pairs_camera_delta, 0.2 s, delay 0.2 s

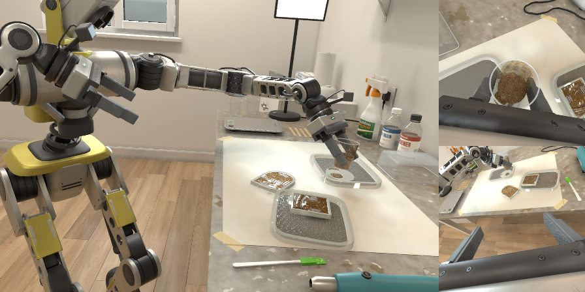R -177 -81 679, 76 44 47, 25 46 -85, 110. L 329 31 882, 46 86 -22, -70 20 -69, 52. Camera 381, 6 -94 -34

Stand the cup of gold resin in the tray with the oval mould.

R: position x=+0 y=+0 z=+0 rotation rx=+0.0 ry=+0.1 rz=+0.0 | L: position x=+40 y=-23 z=+84 rotation rx=+0.6 ry=-0.7 rz=-0.2 grip=-1
